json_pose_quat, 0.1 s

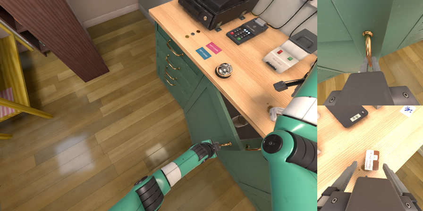R 456 -513 1006, -9 -51 -86, -99 17 0, 80. L 305 -322 737, 21 -68 -70, -95 -30 0, 11. Base. Camera 256 4 1410, 36 3 -93, 8 -100 0
{"right": {"position": [0.456, -0.513, 1.006], "rotation": [0.204, 0.620, -0.738, 0.174], "gripper": 0.080}, "left": {"position": [0.305, -0.322, 0.737], "rotation": [0.230, 0.743, -0.545, 0.312], "gripper": 0.011}, "base": [0.000, 0.000, 0.000]}

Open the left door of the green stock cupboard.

{"left": {"position": [0.301, -0.298, 0.737], "rotation": [0.232, 0.737, -0.555, 0.309], "gripper": 0.000}}
